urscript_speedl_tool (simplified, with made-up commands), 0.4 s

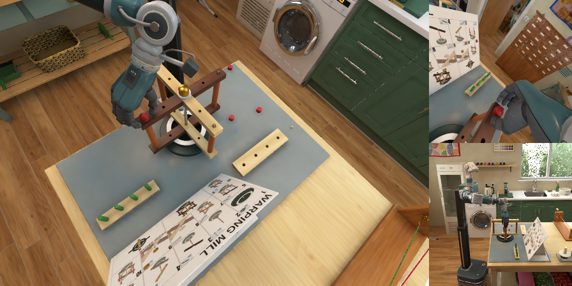R -139 467 280, 0 100 0, -66 0 -75, 34, tips 15 22 125, 21 71 126, 3 72 126, -12 72 122, -27 74 109. Base. Camera 726, 8 91 41, 100 -9 0

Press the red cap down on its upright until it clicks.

speedl(in_tool([-0.001, -0.010, -0.039, 0.00, 0.00, 0.00]), a=5)
rq_move(164)
set_thumb([0.000, 0.000, 0.000])
set_index([0.000, 0.000, 0.000])
set_middle([0.000, 0.000, 0.000])
set_ring([0.000, 0.000, 0.000])
set_little([0.000, 0.000, 0.000])
set_base([0.000, 0.000, 0.000])
